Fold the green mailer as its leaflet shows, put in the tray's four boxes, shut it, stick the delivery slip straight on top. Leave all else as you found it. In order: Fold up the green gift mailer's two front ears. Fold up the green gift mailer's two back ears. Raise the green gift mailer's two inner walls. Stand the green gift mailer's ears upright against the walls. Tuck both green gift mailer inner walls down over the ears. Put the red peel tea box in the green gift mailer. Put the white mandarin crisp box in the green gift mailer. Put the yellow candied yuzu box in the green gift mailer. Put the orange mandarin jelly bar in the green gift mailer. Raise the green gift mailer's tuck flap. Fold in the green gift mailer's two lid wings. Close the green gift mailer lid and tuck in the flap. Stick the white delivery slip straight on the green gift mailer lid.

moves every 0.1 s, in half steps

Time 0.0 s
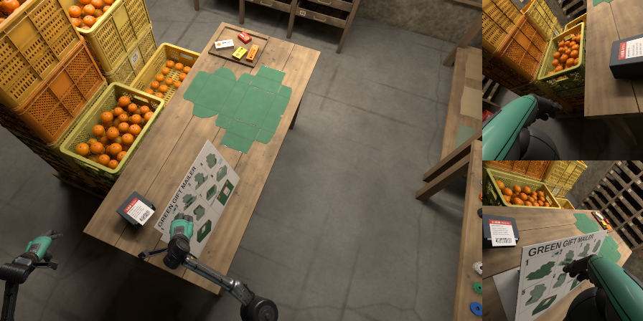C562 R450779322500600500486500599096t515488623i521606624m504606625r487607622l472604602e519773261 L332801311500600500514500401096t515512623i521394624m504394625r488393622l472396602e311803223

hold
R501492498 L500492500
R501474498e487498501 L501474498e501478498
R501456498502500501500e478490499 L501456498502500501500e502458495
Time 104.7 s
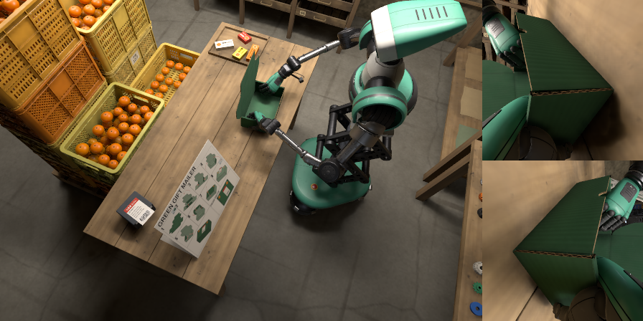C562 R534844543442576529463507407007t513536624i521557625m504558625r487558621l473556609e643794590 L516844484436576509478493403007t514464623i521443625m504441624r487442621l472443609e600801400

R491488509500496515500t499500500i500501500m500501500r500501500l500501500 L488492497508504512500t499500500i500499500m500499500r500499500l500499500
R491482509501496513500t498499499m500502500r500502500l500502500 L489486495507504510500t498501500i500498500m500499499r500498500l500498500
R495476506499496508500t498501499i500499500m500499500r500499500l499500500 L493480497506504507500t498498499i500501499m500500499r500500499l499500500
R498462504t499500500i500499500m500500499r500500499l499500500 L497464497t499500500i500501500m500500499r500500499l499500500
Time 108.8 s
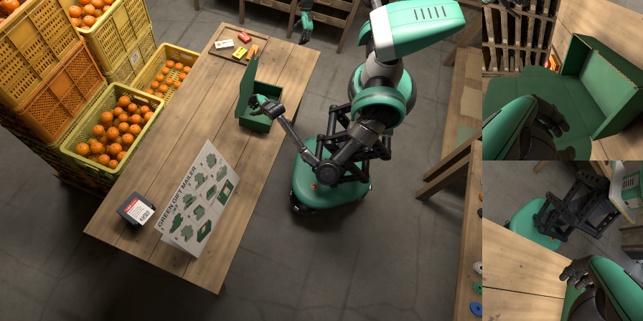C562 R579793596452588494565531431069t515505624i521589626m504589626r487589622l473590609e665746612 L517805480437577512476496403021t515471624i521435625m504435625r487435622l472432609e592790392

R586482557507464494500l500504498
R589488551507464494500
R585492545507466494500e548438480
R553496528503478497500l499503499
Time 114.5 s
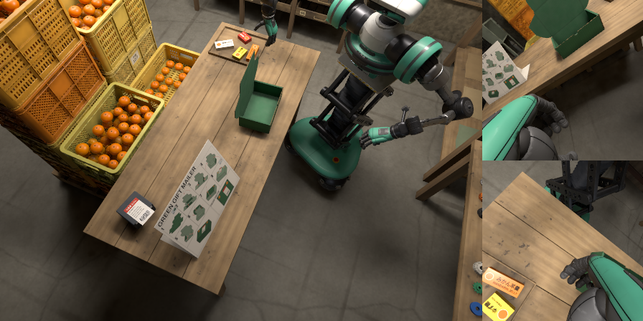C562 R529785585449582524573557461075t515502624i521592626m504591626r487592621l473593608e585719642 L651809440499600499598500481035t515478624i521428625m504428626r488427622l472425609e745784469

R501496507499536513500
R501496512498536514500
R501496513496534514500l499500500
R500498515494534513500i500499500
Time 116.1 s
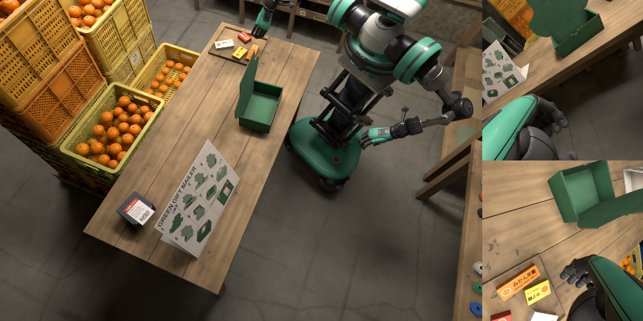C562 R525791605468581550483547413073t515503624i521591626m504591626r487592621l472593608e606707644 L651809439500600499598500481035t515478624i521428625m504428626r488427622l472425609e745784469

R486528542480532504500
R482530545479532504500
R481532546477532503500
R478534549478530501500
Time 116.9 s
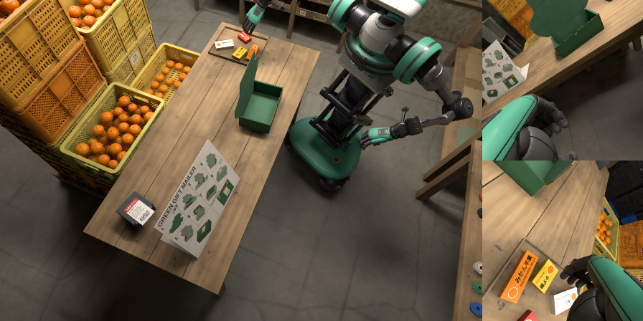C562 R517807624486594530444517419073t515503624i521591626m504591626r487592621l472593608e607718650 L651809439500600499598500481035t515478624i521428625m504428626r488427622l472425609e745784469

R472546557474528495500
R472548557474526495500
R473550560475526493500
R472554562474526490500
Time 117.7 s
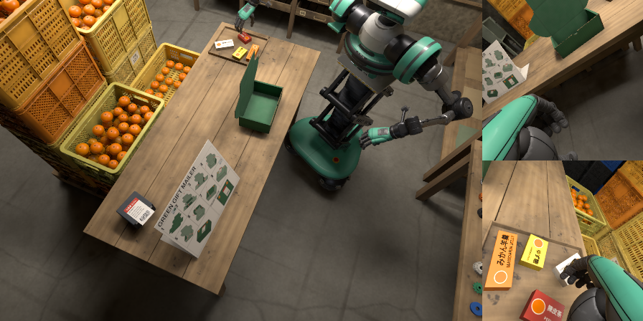C562 R508825643500600499422500437073t515503624i521591626m504591626r487592621l472593608e599739652 L651809440500600499598500481035t515478624i521428625m504428626r488427622l472425609e745784469

hold
hold
R495522506502496501500t500502500i500498500m500497500r500497500l500498501
R492546514500494500500t500504500m500499500r500496500l500497501
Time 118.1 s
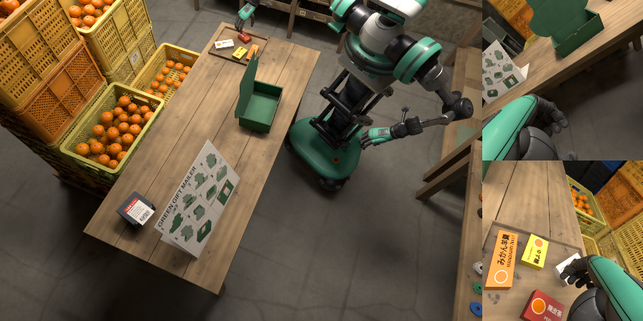C562 R508826644500600500423500436072t515504624i521590626m504590626r487591621l472593608e598740652 L651809439500600499598500481035t515478624i521428625m504428626r488427622l472425609e745784469

R490554513t500502500m500498500r500498500
R492552512500496500500t500503500i500499500r500498500
R497546507t500508500i500496500m500497499e484530493
R499540502t500502500i500499500m500499500
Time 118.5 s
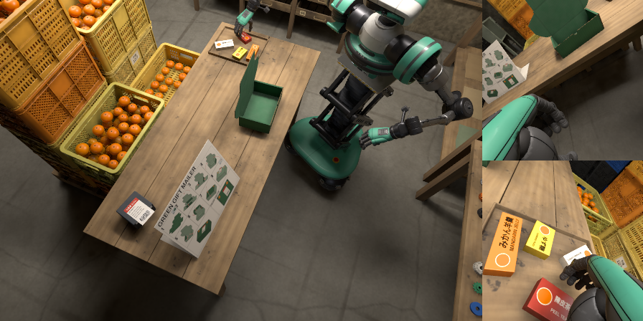C562 R506837646500600500425500434064t515509624i521588626m504588625r487588621l472590609e593747650 L651809439500600499598500481035t515478624i521428625m504428626r488427622l472425609e745784469

R494526495t500498500i500499500m500499500
R490512489t500501500i500498500m500497500r500497500l500496500
R488506488t500504500i500496500m500495500r500495500l500494500
R491510491i500495500m500495500r500495500l500495500
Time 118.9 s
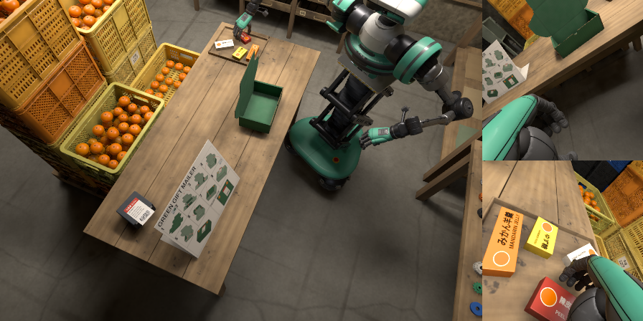C562 R504841644500600500425500434060t515510624i521585626m504585625r487585621l473586609e590749649 L651809439500600499598500481035t515478624i521428625m504428626r488427622l472425609e745784469

R494512495t500504500i500495500m500495500r500495500l500495500
R498510499t500504500i500495500m500495500r500495500l500494500
Rt500504500i500495500m500495500r500495500
Rt500504500i500495500m500495500r500495500l500495500
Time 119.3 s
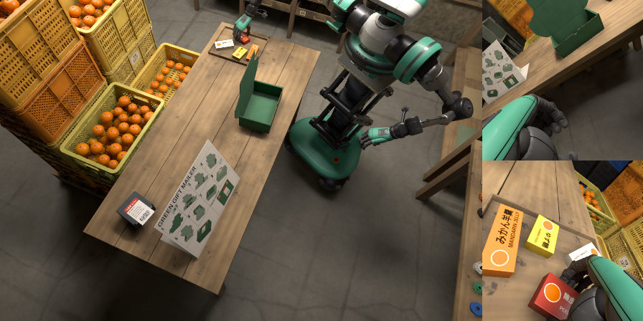C562 R503843644500600500425500434050t515514624i521579626m504579625r487579622l473579609e588750648 L651809439500600499598500481035t515478624i521428625m504428626r488427622l472425609e745784469

R501500498t500503500i500499500m501500500r500495500
Rt500509499i500497499m500500499r500499500
Rt501515498i500495499m500498499r500499500
Rt501515498i500494499
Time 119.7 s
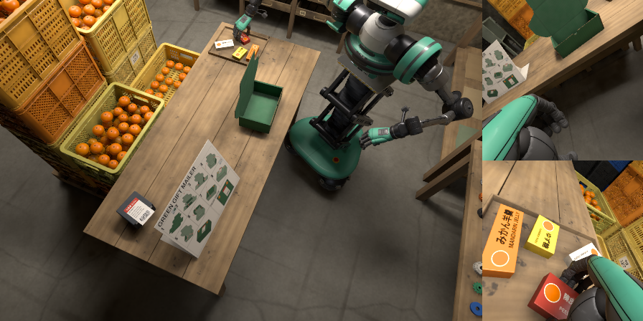C562 R503843644500600500425500434048t515515624i521578625m504579625r487578622l473576609e588750648 L651809439500600499598500481035t515478624i521428625m504428626r488427622l472425609e745784469

Rt500515498i499492500m500495500l500499500
Ri499491499
Rl500499500
hold
R500494500i500492499
R500468500
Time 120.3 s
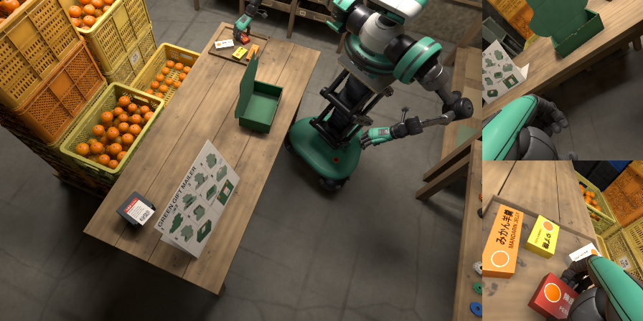C562 R503842644500600500425500434047t515516624i521578625m504578626r487577622l473575609e588749648 L651809439500600499598500481035t515478624i521428625m504428626r488427622l472425609e745784469

R502440495
R519432473499492497500
R535442448499484493500
R547454429498480490500
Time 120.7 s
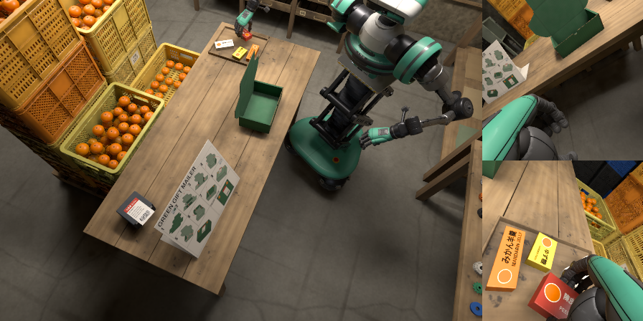C562 R507830638502600500429501430047t515516624i521578625m504578626r487577622l473575609e595743651 L651809439500600499598500481035t515478624i521428625m504428626r488427622l472425609e745784469

R555460422499478488500
R559460419499476488500
R559460419499476488500
R561458418500476491500
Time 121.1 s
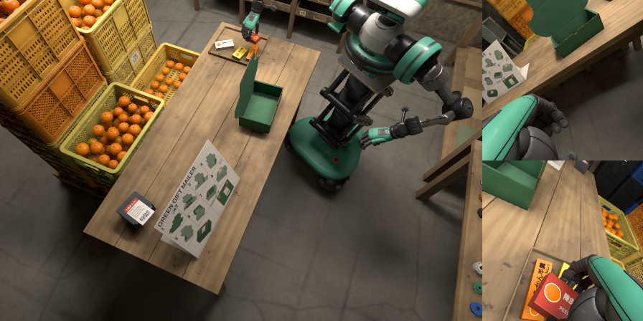C562 R519822622510600501442506419047t515516624i521578625m504578626r487577622l473575609e601737653 L651809439500600499598500481035t515478624i521428625m504428626r488427622l472425609e745784469

R559456417501476492500
R559456419501478492500
R557458418501478492500
R556458415503478493500
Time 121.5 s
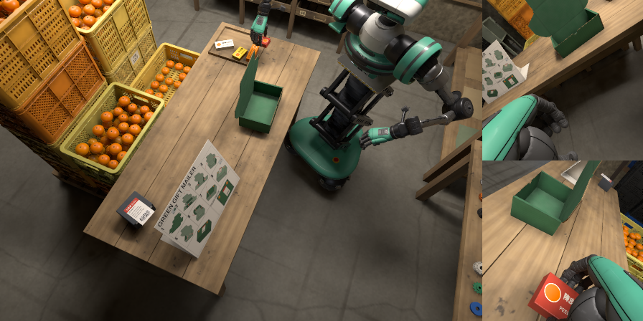C562 R532813605514599505456511411047t515516624i521578625m504578626r487577622l473575609e606731653 L651809439500600499598500481035t515478624i521428625m504428626r488427622l472425609e745784469

R555458413502478495500
R551460411502480495500t499515498r501498499
R547464410502482496500
R543468405503486499500
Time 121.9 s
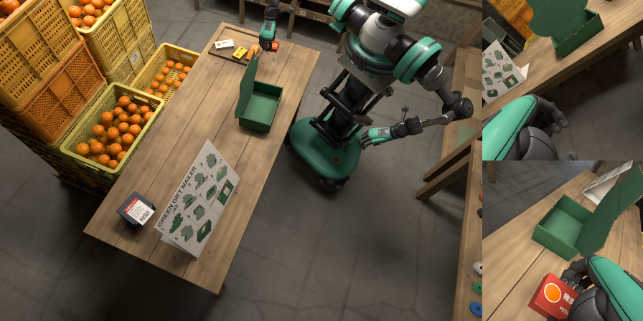C562 R543804586516598510470515406047t515516624i521578625m504578626r487578621l473575609e604728652 L651809439500600499598500481035t515478624i521428625m504428626r488427622l472425609e745784469

R536474400503490499500
R527482396502492501500
R519492395498496504500
R506504395498504505500
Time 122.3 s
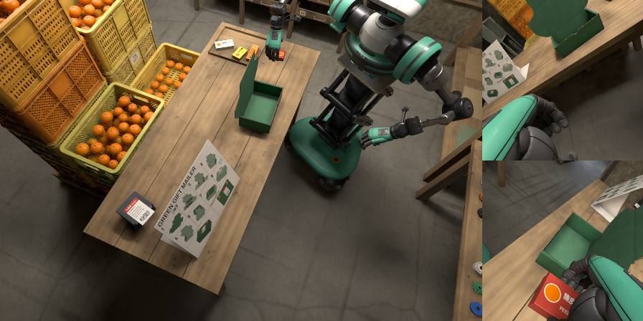C562 R549801565514598513476516404047t514516624i521578625m504578626r488578621l473575609e593730649 L651809439500600499598500481035t515478624i521428625m504428626r488427622l472425609e745784469

R494514396497510507500
R484526400493514510500
R473536404491518511500
R463544411491522511500
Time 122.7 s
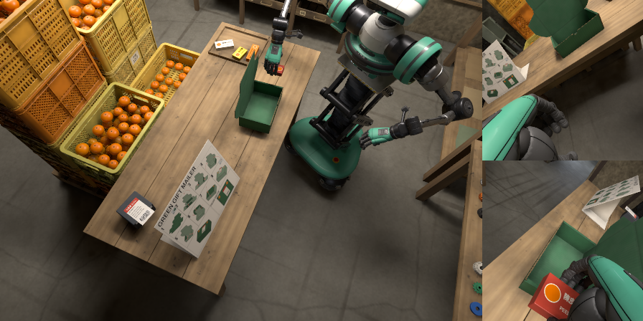C562 R546806544509599509466511407047t514516624i521578625m504578626r488578621l473575609e576739641 L651809439500600499598500481035t515478624i521428625m504428626r488427622l472425609e745784469

R456550418490526513500
R452556426490528513500
R453556435490528513500
R467536461493518510500
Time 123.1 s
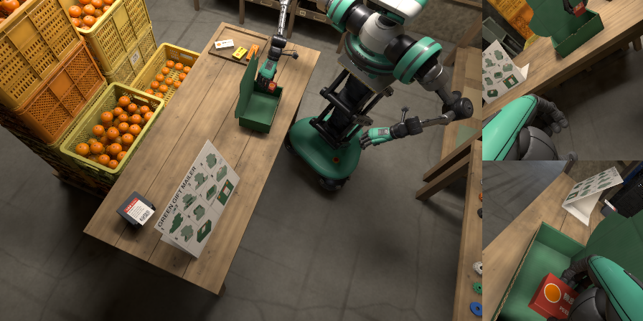C562 R536817527502600501448502415047t514516624i521578625m504578626r488578621l473575609e565752629 L651809439500600499598500481035t515478624i521428625m504428626r488427622l472425609e745784469

R486514487
R497502501499502502500
hold
R497504501
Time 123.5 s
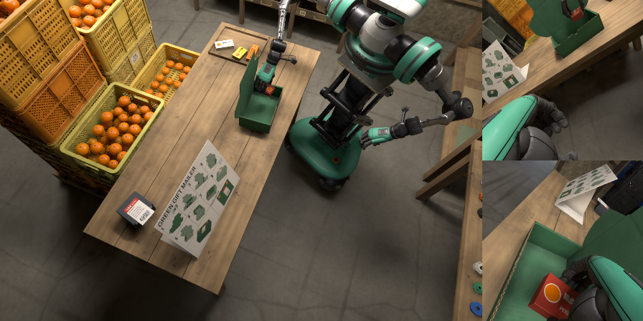C562 R534818525500600499445500416047t514516624i521578625m504578626r488578621l473575609e564753628 L651809439500600499598500481035t515478624i521428625m504428626r488427622l472425609e745784469

R491526496
R487548490t501515497m501495498r500499500e489514482
R493566492
R497570497
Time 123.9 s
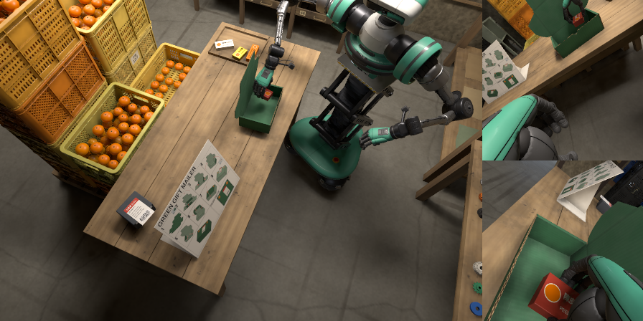C562 R532827523500600500445500416047t515516624i521578625m504578625r487578621l473575609e562756625 L651809439500600499598500481035t515478624i521428625m504428626r488427622l472425609e745784469

R501574503
R501566503
R502552501
R500534500
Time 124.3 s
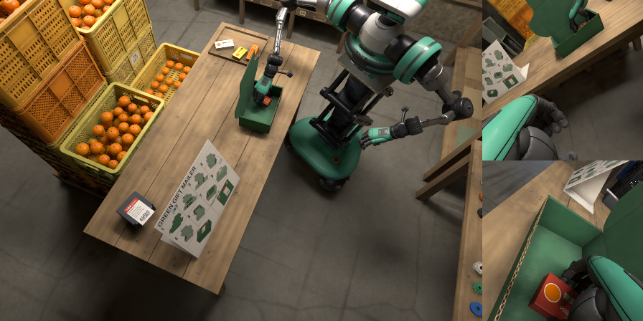C562 R532841524500600500445500416047t515516624i521578625m504578625r487578621l473575609e562761622 L651809439500600499598500481035t515478624i521428625m504428626r488427622l472425609e745784469

R500518500
hold
hold
Rt501511499i500494500m500496500
Rt500504500i500498500m500499500r500499500
